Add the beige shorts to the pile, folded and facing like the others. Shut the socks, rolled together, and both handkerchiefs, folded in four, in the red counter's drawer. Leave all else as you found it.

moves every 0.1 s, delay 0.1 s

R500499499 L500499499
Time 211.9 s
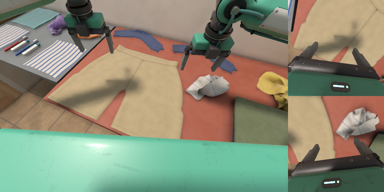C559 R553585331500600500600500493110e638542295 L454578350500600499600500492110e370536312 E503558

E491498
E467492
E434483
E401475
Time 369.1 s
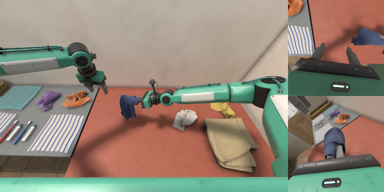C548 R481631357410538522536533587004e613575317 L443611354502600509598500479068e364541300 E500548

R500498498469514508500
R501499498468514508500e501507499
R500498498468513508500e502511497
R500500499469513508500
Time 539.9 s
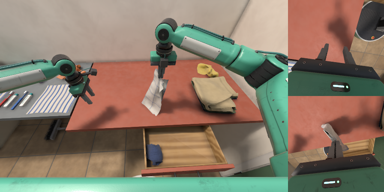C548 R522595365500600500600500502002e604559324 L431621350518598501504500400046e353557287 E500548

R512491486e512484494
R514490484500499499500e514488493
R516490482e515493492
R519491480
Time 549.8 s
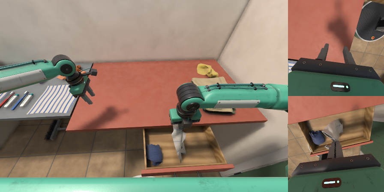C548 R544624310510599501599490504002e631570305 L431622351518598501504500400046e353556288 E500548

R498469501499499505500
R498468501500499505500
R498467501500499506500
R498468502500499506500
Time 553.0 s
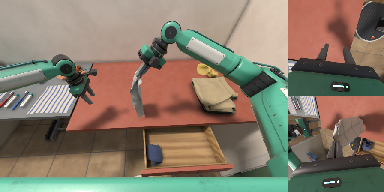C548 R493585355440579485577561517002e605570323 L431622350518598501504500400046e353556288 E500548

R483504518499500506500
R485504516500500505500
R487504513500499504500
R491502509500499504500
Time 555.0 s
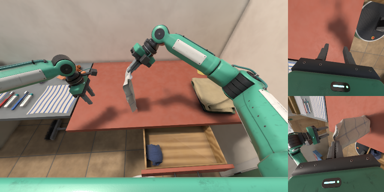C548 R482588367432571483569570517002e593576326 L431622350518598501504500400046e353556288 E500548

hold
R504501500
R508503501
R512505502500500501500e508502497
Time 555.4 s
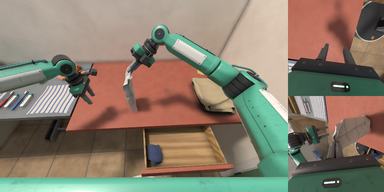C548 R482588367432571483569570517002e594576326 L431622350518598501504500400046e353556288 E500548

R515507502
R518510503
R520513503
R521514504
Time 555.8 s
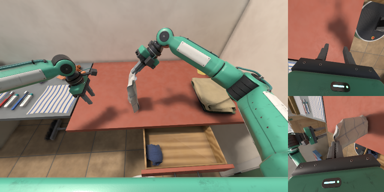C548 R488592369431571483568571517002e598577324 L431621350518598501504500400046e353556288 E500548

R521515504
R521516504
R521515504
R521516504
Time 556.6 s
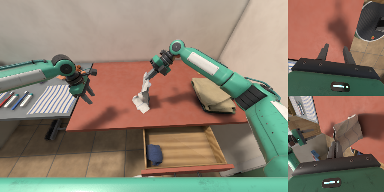C548 R505606373431570482568571517002e608585318 L431621350518598501504500400046e353556288 E500548

R520517503e508504494
R520516504
R520516504
R521515504
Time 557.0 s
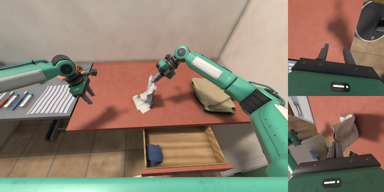C548 R513613375431570482568571517002e612587314 L431622350518598501504500400046e353556288 E500548

R521515504
R520514504
R521515504
R521514504
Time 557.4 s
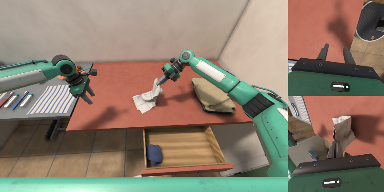C548 R522620377431570482568571517002e615590311 L431622350518598501504500400046e353556288 E500548

R521512504
R522511504
R523510505
R523509505e504499498
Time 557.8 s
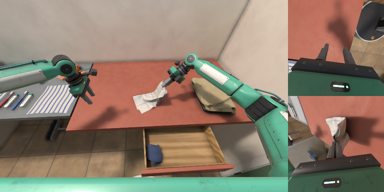C548 R531626379431570482568571517002e617592309 L431622350518598501504500400046e353556288 E500548

R523509505
R521507504
R517506503
R513504502
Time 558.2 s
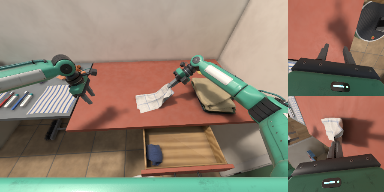C548 R540630382431570482568571517002e620592307 L431621350518598501504500400046e353556288 E500548

R509502501
R505500500
hold
hold
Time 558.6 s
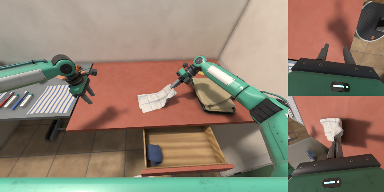C548 R545632383431570482568571517002e620592307 L431621350518598501504500400046e353556288 E500548

hold
hold
R499499499
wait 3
R500499499 L505499500500502501500
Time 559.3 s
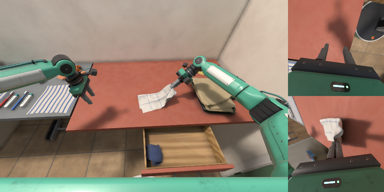C548 R544632383431571482568571517002e620592307 L431621350518598501504500400046e353556288 E500548

L509500501500504501500
L514501502500506501500
L518502503501508501500
L523503504501510502500
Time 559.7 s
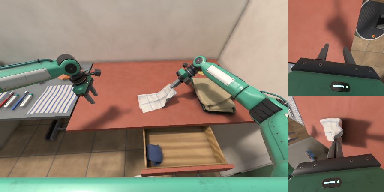C548 R544632383431571482568571517002e620592307 L435622351516599500497500400046e355556291 E500548

L526504505501511502503
L528504506501512502500e521500526
L529505506501513502500e524499527
R500499499 L528505505501513502500e523501525
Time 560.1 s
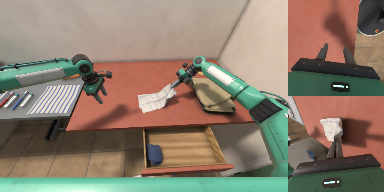C548 R544632383431570482568571517002e620593307 L446625354513599498480501402049e362557300 E500548

L527506505501512502500e522503522
L527506505501512501500e525503523
L526506505500512502503e525504522
L526506506501512502500e526503521
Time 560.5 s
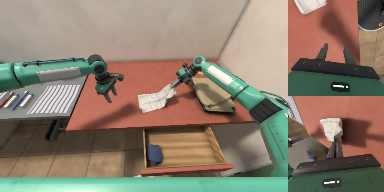C548 R544632383431571482568571517002e620592307 L458627356510599497462501408050e372557310 E500548

L526507505501512502500e526503520
L526508505501513501500e526504518
L526507506501513501503
L525508506501512502500
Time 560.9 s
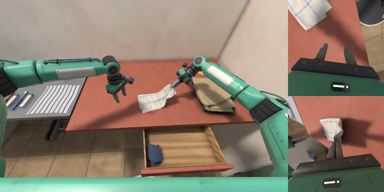C548 R544632383431570482568571517002e620592306 L469631359507600496445501416055e383558318 E500548

L526508506501512502500
L525508506501512501500
L526508506501512501500
L528508506502512501500
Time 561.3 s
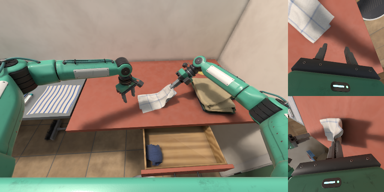C548 R544632383431570482568571517002e620592306 L480635362504600496431500428055e394561324 E500548

L530509507502513501503
L531509508501513500500e534504512
L531509508501512500500e533504510
L529510507502512500500
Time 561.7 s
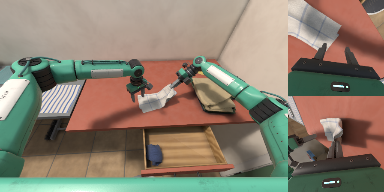C548 R544632383431570482568571517002e620592306 L494639366502600497418500443058e408563330 E500548

L527511506502512501500
L524513506501512501500
L520514505501512500503
L515516504502513500500
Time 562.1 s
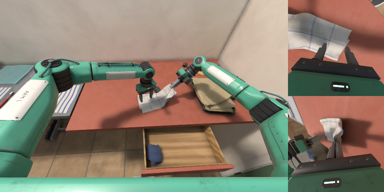C548 R544632383431570482568571517002e620592306 L505644369500600498409500459058e421566332 E500548

L509517502502512500500
L504519500501508500500
L501518500
L499517499
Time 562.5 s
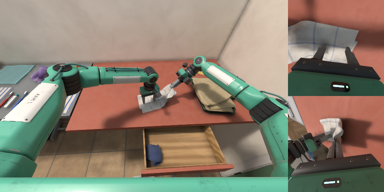C548 R544632383431570482568571517002e620592306 L509652370500600500404500472061e427571333 E500548

L499513499e506506500
L499507499
L499500500501500500497
L498500502500500500509
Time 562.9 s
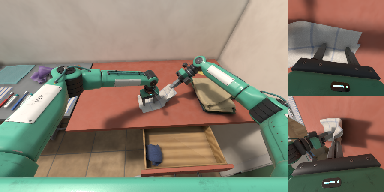C548 R544632383431570482568571517002e620592306 L509657370500600500404500472061e429573332 E500548

L497500505
L496500508
L496500509
L496500509
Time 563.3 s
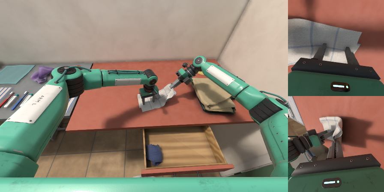C548 R544632383431570482568571517002e620592307 L508657372500600500404499472060e429574333 E500548

L496500509
L497500509
L497500508
L497500506
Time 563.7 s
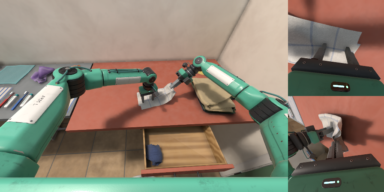C548 R544632383431570482568571517002e620592307 L507657377500600500404499472060e430574333 E500548

L498500503
hold
hold
hold
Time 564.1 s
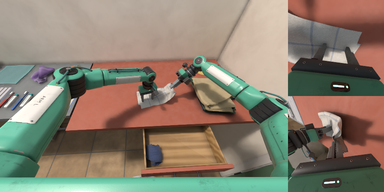C548 R544632383431570483568571517002e620592307 L507657379500600500404500472060e431575332 E500548

hold
hold
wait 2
L499493499
L499486499
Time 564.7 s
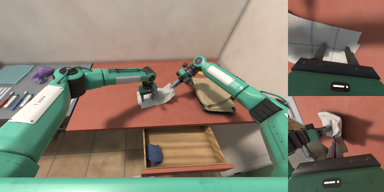C548 R544632383431570483568571517002e620592307 L507657379500600500404499472060e431575332 E500548

L499483499501499500500
R499498499 L499484498500496500497
R499498500 L499488498500492500500
R499499501 L498492497500488500500e499496500
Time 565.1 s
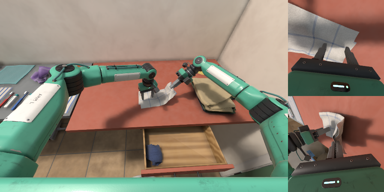C548 R544632383431570482568571517002e620592306 L507650378500600500405500468057e429572333 E500548

R498499502 L497494495500486500500e498496500
R497499504 L497494494500485499497e496497500
R497499505 L497495492500485499500e496499500
R497499506 L497496491500486500500e497499500
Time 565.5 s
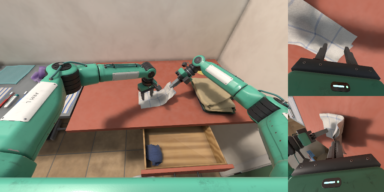C548 R544632385431570482568571517002e618592308 L506649377500600500414500449054e427569333 E500548

R497498506 L497496491500486500500
R497499506 L496497491500486500496
R497499505 L495497490500485500500
R497499504 L496497490500485500500
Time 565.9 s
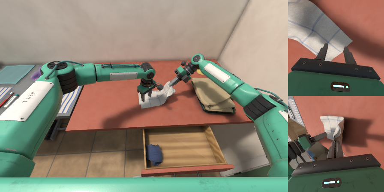C548 R543632388431570482568571517002e615592310 L505647373500600500427500432050e424568333 E500548

R498498503 L497497491500486500500
R499498502 L497498491500486500496
L496499491500486500500
R499499499 L496499492500486500500e498499500
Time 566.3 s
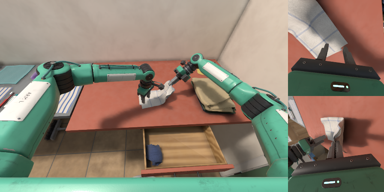C548 R542632389431570482568571517002e614591311 L503647369500600500444500417046e422568332 E500548

L497499493500486500500e499499500
L498499494500486499500e499501500
L498501494500485499500
L497501494500485500497
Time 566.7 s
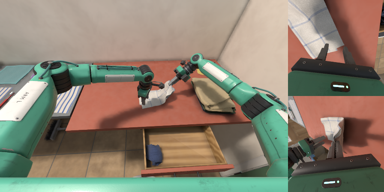C548 R542632389431570482568571517002e614591311 L503647367500600501463501407046e420568332 E500548

L497502494499486500500
L498502495500486500500
L498502495500486500500
L498502495500486500500
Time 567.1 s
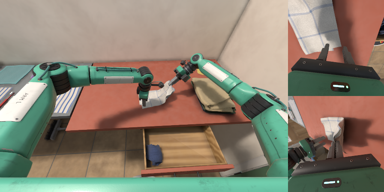C548 R542632389431570482568571517002e614591311 L502648365500600500484500401043e418569332 E500548

L498503495500486500500
L499504495500486500496e501502500
L498505496500486500500e501502500
L498505496500486500500e499504499
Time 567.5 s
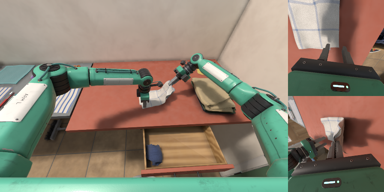C548 R542632389431570482568571517002e614591311 L501650363500600500505500400039e418570331 E500548

L498504496500487500500e499504499
R499499499 L499503497500490499500
L499503497500492500500
L499502498500494500500
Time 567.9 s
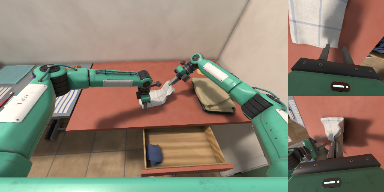C548 R542632390431570482568571517002e614591311 L501652362500600500522500403039e417571331 E500548

L499501498
hold
L499499499
hold
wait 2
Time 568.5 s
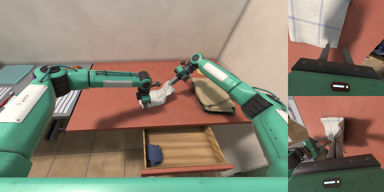C548 R542632390431570482568571517002e614591311 L501652362500600500526500403039e417572331 E500548

L498499499
hold
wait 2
L501506499
L504512498
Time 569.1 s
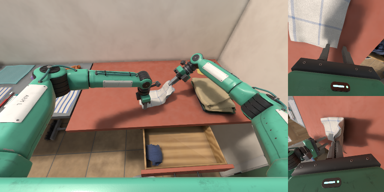C548 R542632390431570482568571517002e614591311 L501652362500600500526500403039e417571331 E500548

L503512498
L501509499
hold
L499502499500500500490
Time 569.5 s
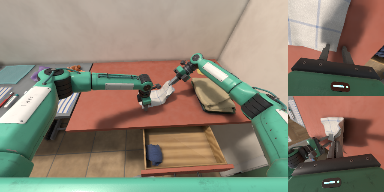C548 R542632390431570482568571517002e614591311 L502657362500600500526500403038e418574331 E500548

L499502501
L498502502499500500490
L498502504
L497502504500500500492
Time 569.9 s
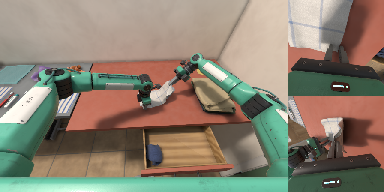C548 R542632390431570482568571517002e614591312 L502657363500600500526500403018e419574331 E500548

L497502505
L497502504500500500495
L497502504500500499495
L497502503
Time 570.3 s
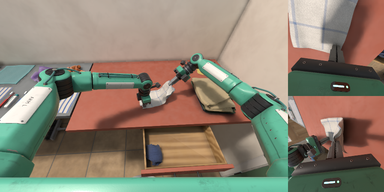C548 R542632390431570482568571517002e614591312 L501657365499600501526501403000e419575331 E500548

hold
hold
hold
L498496500
